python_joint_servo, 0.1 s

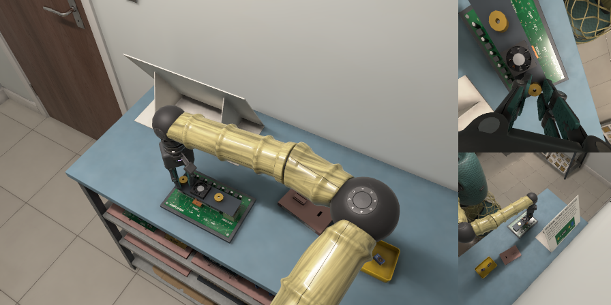R joints 115 30 71 105 -70 -80 -140, 693 -18 88, 0 -1 -100, -50 87 0, 23. Torso joints 523. Base. Camera 129 -306 997, 59 15 -79, 22 -98 -3
arm.servo_j([2.005, 0.519, 1.244, 1.838, -1.229, -1.391, -2.438])
arm.gripper.move(0.023)
torso.move(0.523)
base.move(0.000, 0.000, 0.000)

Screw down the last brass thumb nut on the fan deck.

arm.servo_j([2.042, 0.507, 1.194, 1.838, -1.202, -1.350, -1.998])
arm.gripper.move(0.019)
